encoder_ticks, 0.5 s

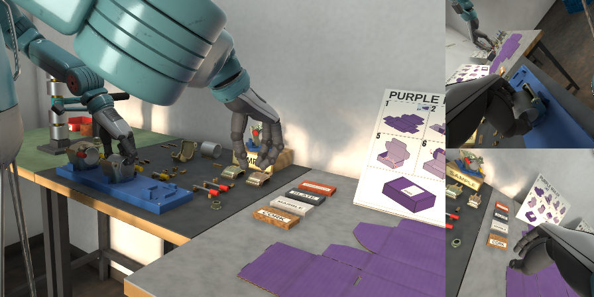R joints 58 32 -73 100 26 -76 67, 518 -123 146, 0 0 -100, 100 0 0, 17, tips 15 31 124, 21 63 126, 4 63 125. L joints 29 62 -69 118 36 -32 3, 345 200 55, 14 4 -99, -51 86 -3, 13, tips 17 -27 106, 17 -67 109, 6 -43 75. Torso joints 400. Base. Camera 188 -678 335, 42 87 -25, 91 -42 6
2702,2411,1218,3191,2345,1186,2816,17,15,31,124,21,63,126,4,63,125,2378,2757,1263,3391,2459,1683,2078,13,17,-27,106,17,-67,109,6,-43,75,400,0,0,2048

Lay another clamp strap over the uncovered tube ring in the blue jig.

2702,2411,1218,3191,2344,1186,2816,17,14,30,124,21,64,126,4,63,125,2378,2758,1263,3392,2459,1682,2079,38,14,-9,117,16,-83,118,6,-43,75,400,0,0,2048
